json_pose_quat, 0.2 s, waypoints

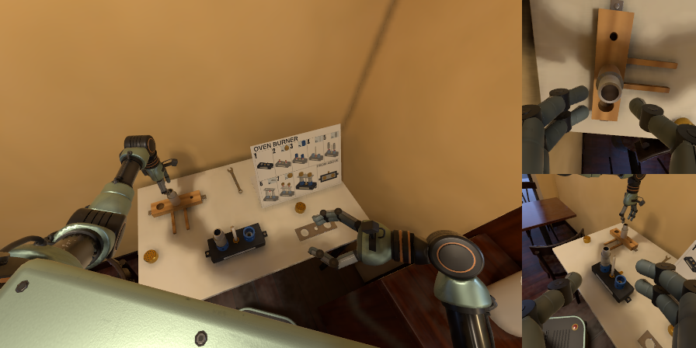R 333 -73 401, 12 88 -46, 99 -7 11, 56, tips 0 -37 146, 12 36 146, -12 35 147. L 512 501 155, 0 0 -100, -82 -58 0, 42, tips 0 30 145, 12 -29 147, -12 -29 146. Base. Head 12 53. Camera 125 17 884, 59 13 -80, 22 -98 0
{"right": {"position": [0.333, -0.073, 0.401], "rotation": [0.318, -0.605, -0.602, -0.413], "gripper": 0.056, "thumb": [0.000, -0.037, 0.146], "index": [0.012, 0.036, 0.146], "middle": [-0.012, 0.035, 0.147]}, "left": {"position": [0.512, 0.501, 0.155], "rotation": [0.000, 0.888, -0.459, -0.002], "gripper": 0.042, "thumb": [0.000, 0.030, 0.145], "index": [0.012, -0.029, 0.147], "middle": [-0.012, -0.029, 0.146]}, "base": [0.000, 0.000, 0.000], "head": [0.218, 0.925]}

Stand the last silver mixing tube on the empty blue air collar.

{"right": {"thumb": [0.000, -0.038, 0.146], "index": [0.012, 0.035, 0.147], "middle": [-0.012, 0.036, 0.147]}, "left": {"position": [0.512, 0.499, 0.136], "rotation": [-0.002, 0.888, -0.459, 0.000], "thumb": [0.000, 0.031, 0.145]}, "head": [0.217, 0.925]}
